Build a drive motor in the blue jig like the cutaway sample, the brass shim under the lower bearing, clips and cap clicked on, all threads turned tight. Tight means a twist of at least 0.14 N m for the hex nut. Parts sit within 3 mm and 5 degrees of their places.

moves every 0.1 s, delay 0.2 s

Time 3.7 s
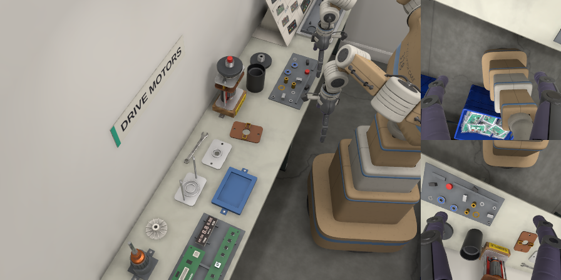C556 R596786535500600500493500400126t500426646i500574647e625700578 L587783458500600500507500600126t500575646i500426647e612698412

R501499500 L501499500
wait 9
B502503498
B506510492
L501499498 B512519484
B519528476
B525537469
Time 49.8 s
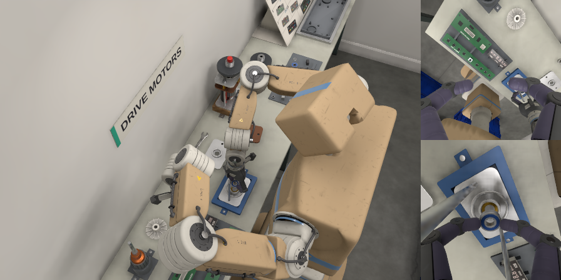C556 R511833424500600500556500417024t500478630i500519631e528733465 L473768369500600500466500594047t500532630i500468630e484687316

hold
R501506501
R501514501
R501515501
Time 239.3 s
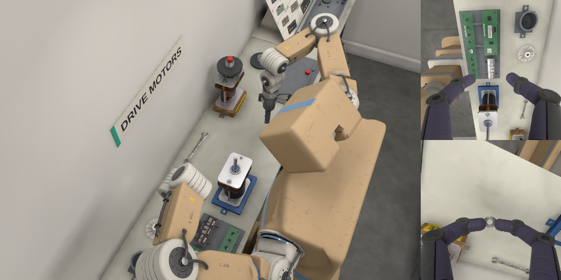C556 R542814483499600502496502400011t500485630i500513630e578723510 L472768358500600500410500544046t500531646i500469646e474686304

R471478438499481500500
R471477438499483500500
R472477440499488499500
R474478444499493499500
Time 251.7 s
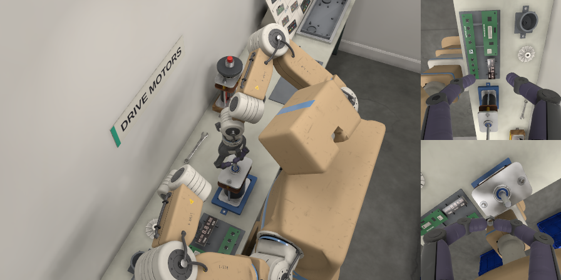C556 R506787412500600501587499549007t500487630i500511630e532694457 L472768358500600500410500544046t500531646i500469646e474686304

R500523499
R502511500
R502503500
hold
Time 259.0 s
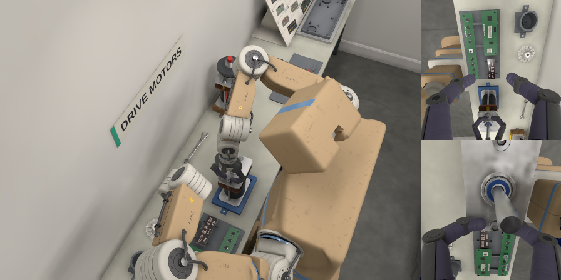C556 R504805412500600500590500457015t500485630i500517632e522712457 L472768358500600500410500544046t500531646i500469646e474686303

R512499506
R508499518
R503500521
R495499509t500502499
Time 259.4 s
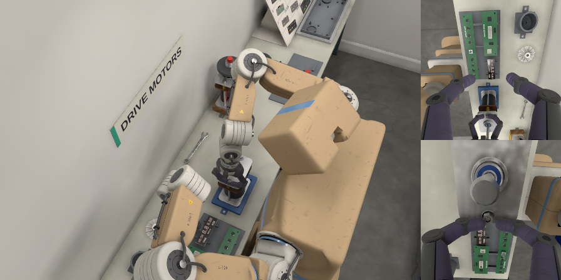C556 R506805412500600500590500457014t500484631i500514630e523712458 L472768358500600500410500544046t500531646i500469646e474686304

R491499494e498498491
R494499483
R500498479i500498500
R506499490i500496499
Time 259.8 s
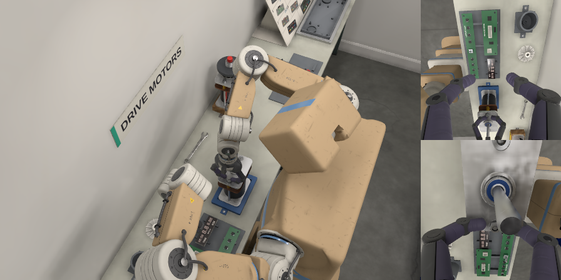C556 R504805411500600500590500457014t500486630i500516631e522711457 L472768358500600500410500544046t500531646i500469646e474686303

R511499506
R509499518
R503499521i500501500
R496499509
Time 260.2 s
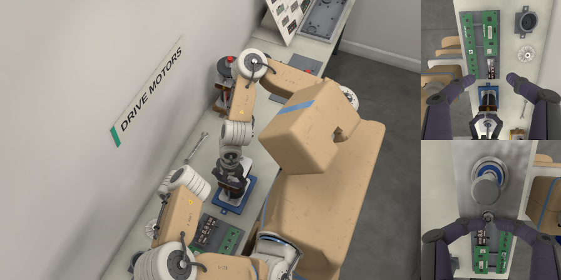C556 R506805412500600500590500457013t500484631i500514631e523711458 L472768358500600500410500544046t500531646i500469646e474686304

R491499494
R494499483
R500499479i500498499
R507499491i500495498
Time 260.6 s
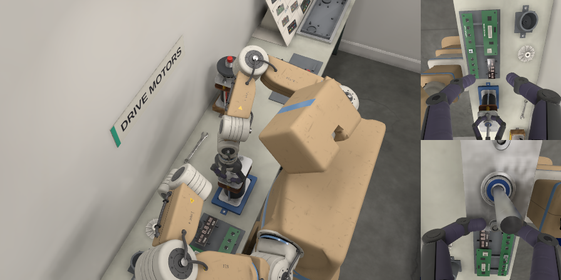C556 R504805411500600500590500457015t500486630i500517631e522712457 L472768358500600500410500544046t500531646i500469646e474686303

R512499507i500498499
R509499518i500499500
R502500522
R495499509
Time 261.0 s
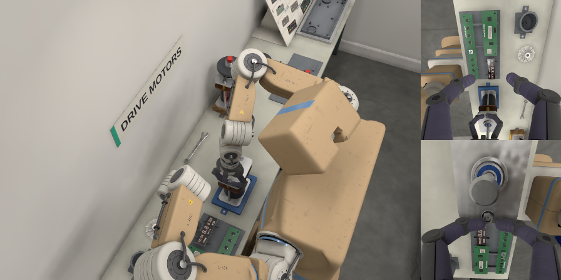C556 R506805412500600500590500457014t500484631i500514630e523712458 L472768358500600500410500544046t500531646i500469646e474686304

R491499494
R495499482
R499499478
R501499485i500496499
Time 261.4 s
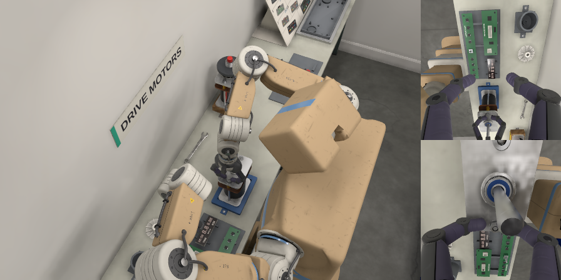C556 R504805412500600500590500457015t500486630i500517632e522712457 L472768358500600500410500544046t500531646i500469646e474686303

hold
Ri500499500
hold
Ri500501500
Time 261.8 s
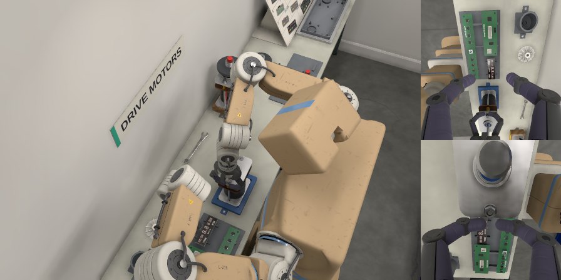C556 R504805408500600500590500457011t500486630i500513631e521713454 L472768358500600500410500544046t500531646i500469646e474686304

R502499500
R503499502
R508499507
R512499513
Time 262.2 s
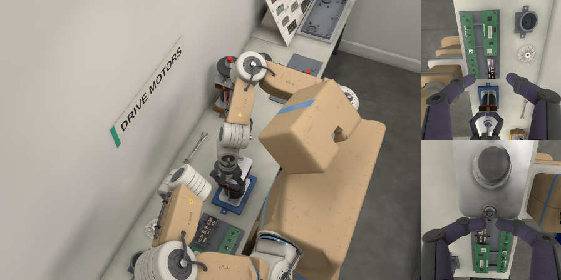C556 R504805408500600500590500457012t500486630i500514631e521713454 L472768358500600500410500544046t500531646i500469646e474686303

R508499518
R503499521
R496499509
R491499494
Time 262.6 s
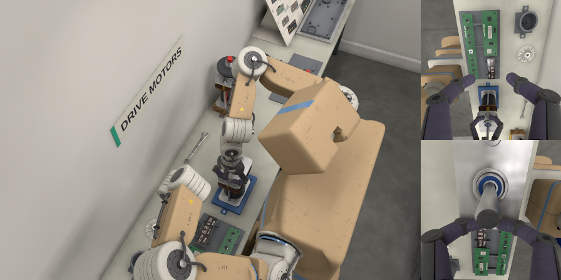C556 R507805415500600500590500457013t500485630i500514631e523712461 L472768358500600500410500544046t500531646i500469646e474686304

R494499482e495499482
R500499480i500499500e496498483
R507499492i500497499
R512499506
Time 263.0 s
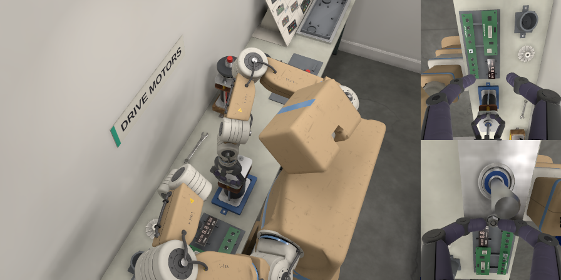C556 R505805409500600500590500457013t500486630i500515631e522712455 L472768358500600500410500544046t500531646i500469646e474686303

R509499518
R504500523
R496500509
R491499493
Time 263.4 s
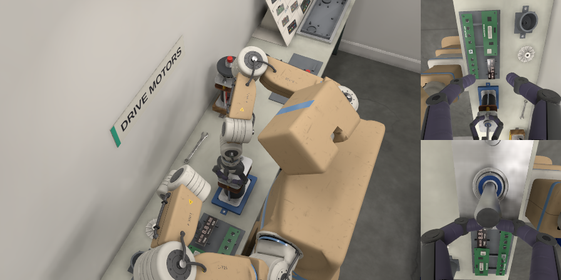C556 R506805416500600500590500457012t500485630i500514631e523712460 L472768358500600500410500544046t500531646i500469646e474686304

R494499482
R500498480
R507499492
R512499507
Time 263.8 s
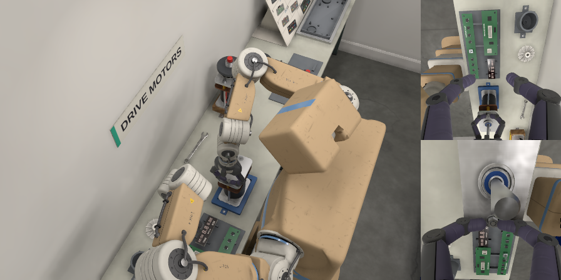C556 R505805409500600500590500457012t500486630i500515631e522712455 L472768358500600500410500544046t500531646i500469646e474686304

R509499518
R503500522
R496499509
R491499494
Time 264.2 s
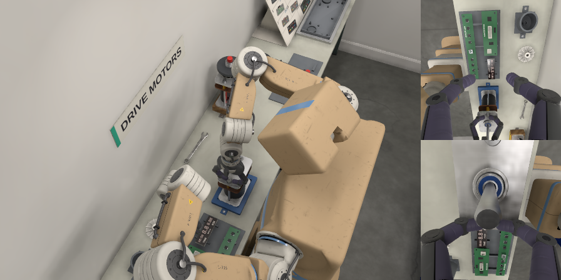C556 R506805416500600500590500457012t500485630i500514631e523712460 L472768358500600500410500544046t500531646i500469646e474686304

R494499482
R500499480
R507499492
R512499507
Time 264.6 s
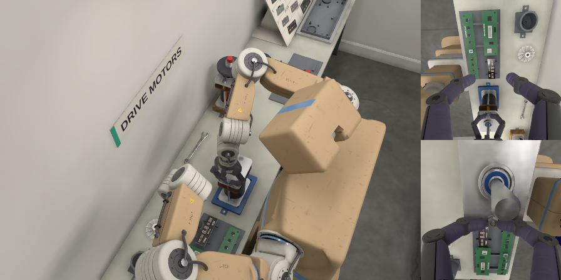C556 R504805410500600500590500457013t500486630i500515631e522713455 L472768358500600500410500544046t500531646i500469646e474686304

R509499518
R503500521
R496499509
R491499494
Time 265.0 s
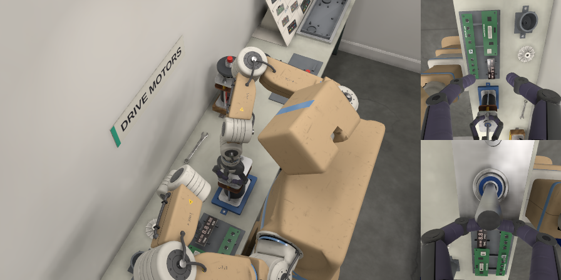C556 R506806416500600500590500457012t500485630i500514631e523713461 L472768358500600500410500544046t500531646i500469646e474686304

R494499482
R500499479
R507499490
R512499506e503497508
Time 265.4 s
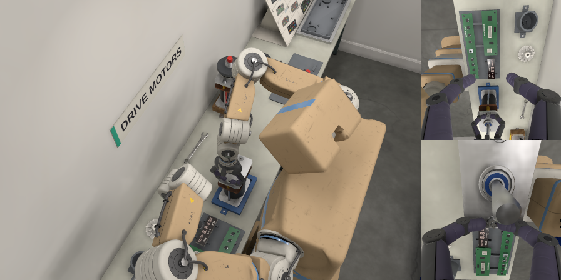C556 R504806410500600500590500457013t500486630i500515631e521713456 L472768358500600500410500544046t500531646i500469646e474686304

R509499518e506496517
R504500523
R496500510
R490499494
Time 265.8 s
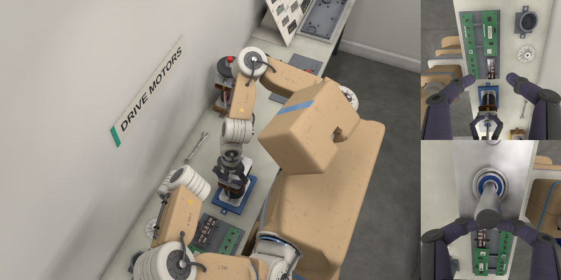C556 R507806415500600500590500457012t500485630i500514631e523712460 L472768358500600500410500544046t500531646i500469646e474686304

R494499482
R498497476
R500494480
R501490491
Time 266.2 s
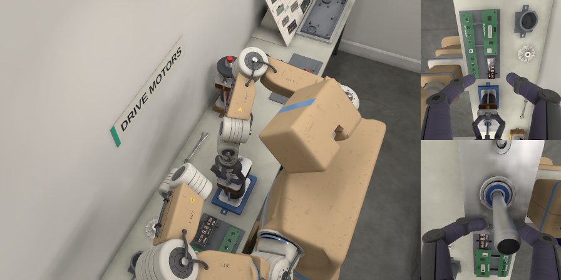C556 R505806411500600500590500457013t500486630i500515631e522713456 L472768358500600500410500544046t500531646i500469646e474686304

R501487499
R502486501
R502490501
hold
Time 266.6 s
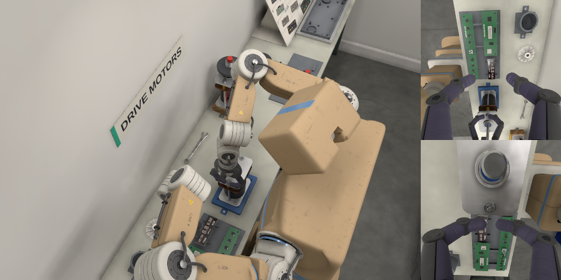C556 R504801408500600500590500457012t500486630i500514631e522710455 L472768358500600500410500544046t500531646i500469646e474686304

hold
hold
R502486502500502500500t500495500i500505500
R504472505500503500500
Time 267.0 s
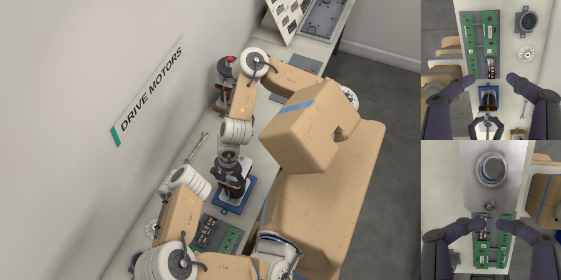C556 R504800408500600500590500457012t500486630i500514631e523709454 L472768358500600500410500544046t500531646i500469646e474686303

R508463514500506500500e518472514
R513461524500509500500e526466522
R518466538500512500500e531473536
R523476549500514500500e532486546
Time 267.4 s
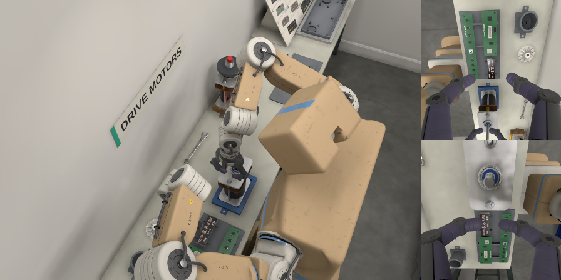C556 R507787414499600500586501449021t500481630i500519631e530699460 L472768358500600500410500544046t500531646i500469646e474686304

R526490556500516499500e534497551
R528501560500519499500e539498549
R528511559500520499500e540504545
R528516558501521499500e538513544
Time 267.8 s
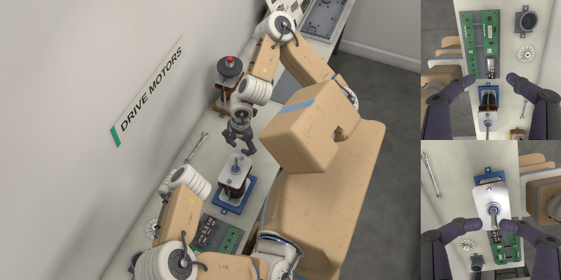C556 R517782436499600499572500431022t500481630i500519631e545695480 L472768358500600500410500544046t500531646i500469646e474686303

R528521555501521499500e536521541
R527524554501521500500e538525538
R527527552501521500500e540522531
R527529552501521499500e541523526
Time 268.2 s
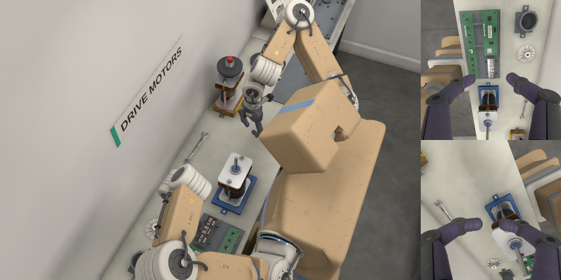C556 R528790459499600499548500412022t500481630i500519631e562702498 L472768358500600500410500544046t500531646i500469646e474686303

R527530550501520500500e541527522
R528531550501520500500
R528531549501519500500
R528531549501517500500
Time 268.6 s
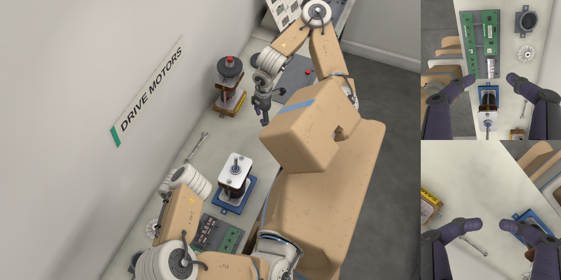C556 R539803481499600499520499402022t500481630i500519631e581714508 L472768358500600500410500544046t500531646i500469646e474686303

R530532550501516500500
R531530548502513500500
R533529548502509500500
R534527548502506500500
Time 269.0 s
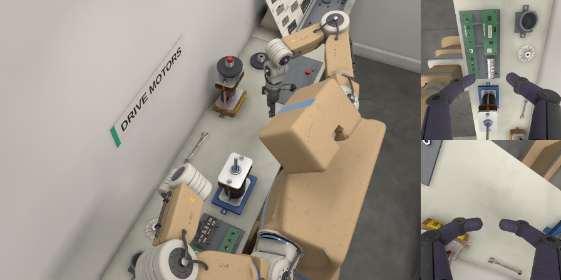C556 R552817501499600499498498400022t500481630i500519631e600729511 L472768358500600500410500544046t500531646i500469646e474686303

R536525547
R538524546502501500500
R537523542
R531521534
